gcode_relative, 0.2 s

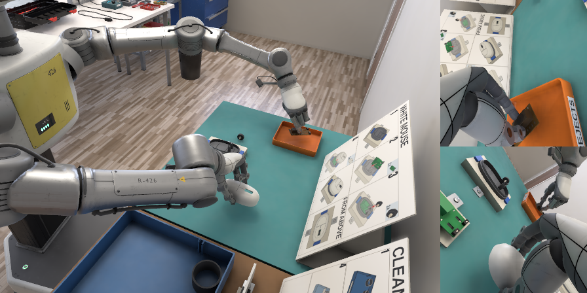R 725 -97 58, 39 -2 -92, 20 98 7, 52, tips 13 15 134, 26 83 135, 7 84 135, -11 46 60. L 876 241 59, 41 10 -91, -32 95 -4, 3, tips 16 -37 134, 17 -64 135, 7 -48 68, -11 -47 61. Base. Camera 782 -653 661, -15 76 -64, 97 23 5

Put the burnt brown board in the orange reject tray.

T1 G91 G1 X0.0 Y0.0 Z0.0 A0.0 B0.0 C0.0 S36.5
T2 G91 G1 X-0.1 Y-0.2 Z-10.5 A0.0 B0.0 C0.0 S0.0
